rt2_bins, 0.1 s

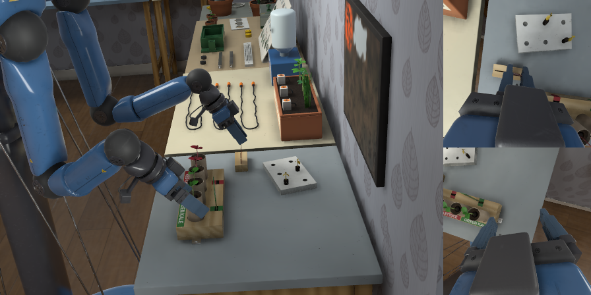R 420 -315 190, 56 26 -79, 42 -91 0, 94. L 534 163 109, 50 -1 -87, -1 -100 0, 20. Base. Camera 561 -1430 880, -5 89 -45, 100 1 -9

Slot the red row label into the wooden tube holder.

0 128 128 128 128 128 128 0 128 128 133 128 128 128 207 128 128 128
